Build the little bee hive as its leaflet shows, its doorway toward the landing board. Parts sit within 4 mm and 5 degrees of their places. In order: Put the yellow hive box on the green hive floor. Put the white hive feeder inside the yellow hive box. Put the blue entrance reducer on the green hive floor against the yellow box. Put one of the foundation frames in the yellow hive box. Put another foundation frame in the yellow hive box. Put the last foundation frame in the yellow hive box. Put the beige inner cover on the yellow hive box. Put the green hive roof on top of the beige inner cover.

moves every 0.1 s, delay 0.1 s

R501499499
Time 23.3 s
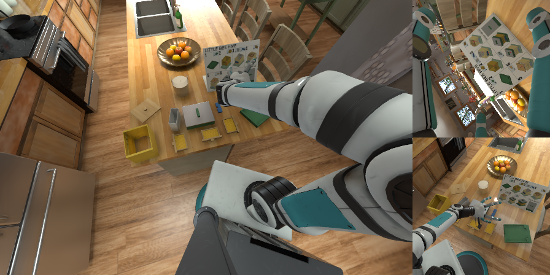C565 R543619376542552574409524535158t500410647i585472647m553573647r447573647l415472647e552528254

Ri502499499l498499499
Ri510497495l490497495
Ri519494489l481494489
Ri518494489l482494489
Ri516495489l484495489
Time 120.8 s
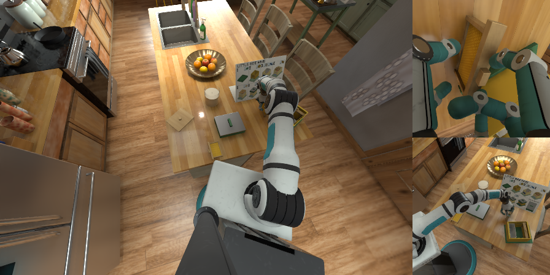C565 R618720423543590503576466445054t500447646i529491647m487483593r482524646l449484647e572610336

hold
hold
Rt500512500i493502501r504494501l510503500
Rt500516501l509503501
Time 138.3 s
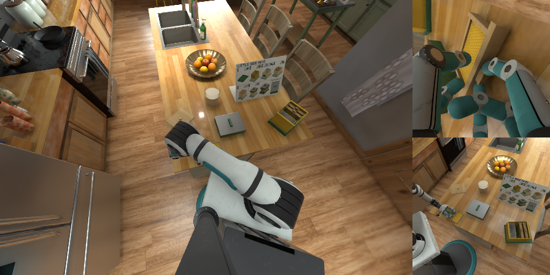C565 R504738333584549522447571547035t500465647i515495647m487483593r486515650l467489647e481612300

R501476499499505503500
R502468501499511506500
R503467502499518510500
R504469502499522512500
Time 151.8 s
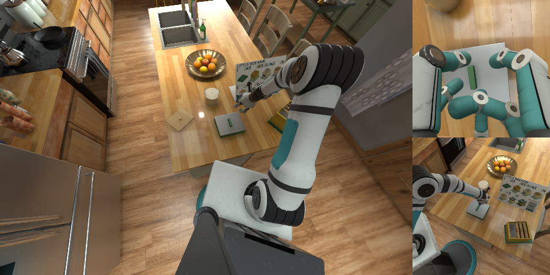C565 R555692399476590536557543430042t500465647i529491647m487483593r482525646l467489647e563555314

R440504501499512513500
R440504501499510512500
R440504500499509511500
R440505500499509509500
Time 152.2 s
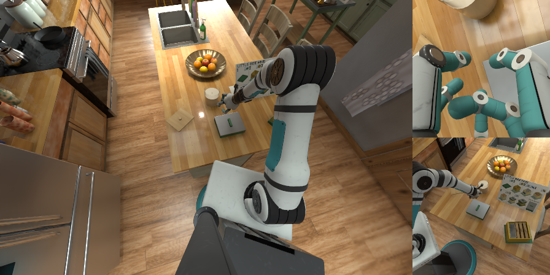C565 R527694400466586539535550421042t500465647i529491647m487483593r482525646l467489647e552557316

R440506501499507508500
R440507501499506508500
R440509501499505508500
R440510501499504507500
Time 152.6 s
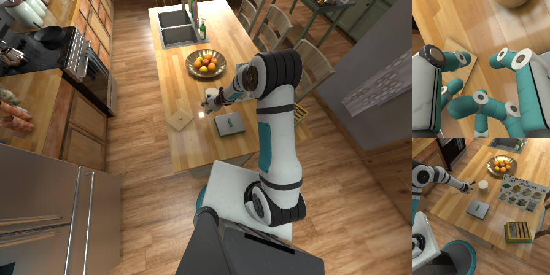C565 R500698401460582541520551417042t500465647i529491647m487483593r482525646l467489647e540561318

R441512500499504506500
R442515500500503506500
R443518500500502505500
R445522501500500504500
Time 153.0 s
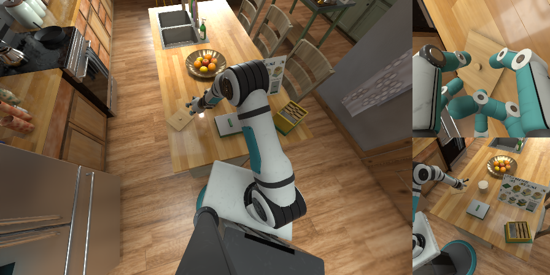C565 R473704402456579542511551415042t500465647i529491647m487483593r482525646l467489647e526570320

R448526501501499504500
R456531500501499503500
R466534500501498502500
R478532500
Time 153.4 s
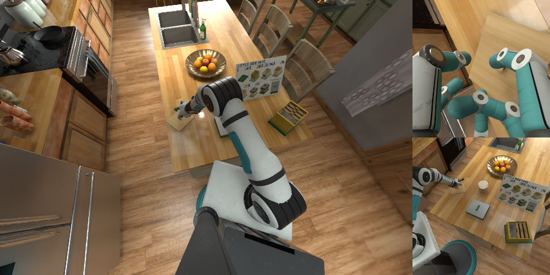C565 R451717402452577542509552415042t500465647i529491647m487483593r482525646l467489647e514585322

R489527500500499501500
R496518499
R499511499
hold
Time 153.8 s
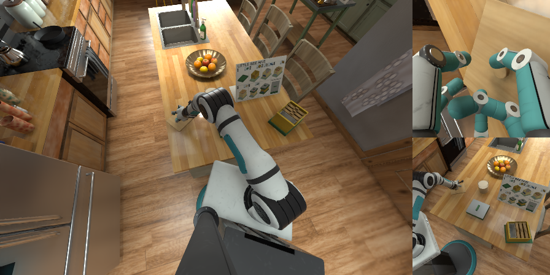C565 R446728402451577541510551415042t500465647i529491647m487483593r482525646l467489647e509598324

R501500499
hold
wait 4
R502499498
hold
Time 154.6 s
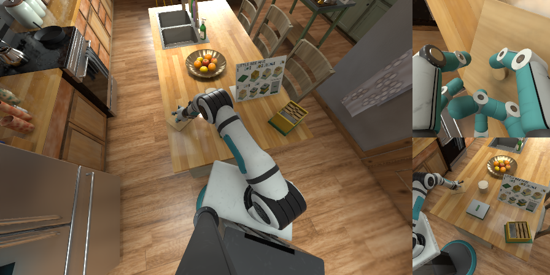C565 R446729403450577541510552415042t500465647i529491647m487483593r482525646l467489647e509599325

hold
R501498498
hold
R501499498
R501503499
R502508499
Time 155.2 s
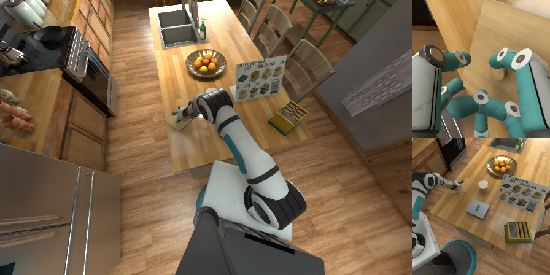C565 R446729403450577541510552415042t500465647i529491647m487483593r482525646l467489647e509599325

R502512499
R501512499
R501510499
R501507498
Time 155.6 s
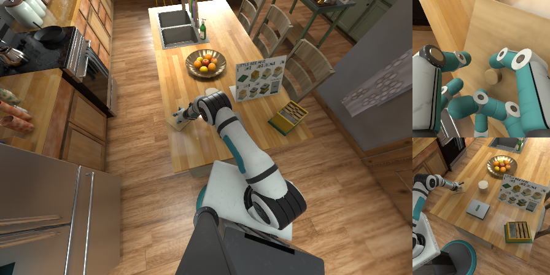C565 R446735403450577541510552415042t500465647i529491647m487483593r482525646l467489647e509604325

hold
hold
hold
Ri497502500r504494501
Ri493503501
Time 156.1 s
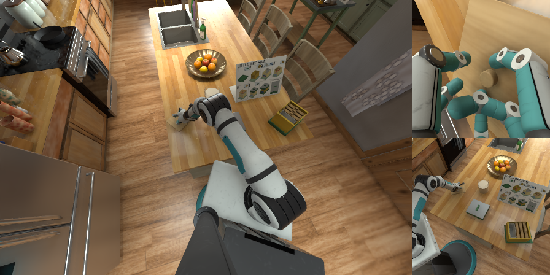C565 R446737403450577541510552415042t500465647i529490647m487483593r482525646l467489647e509606326

Rr504494501
Rr505494500
Ri497502500r505494500
Ri498501500r505494500
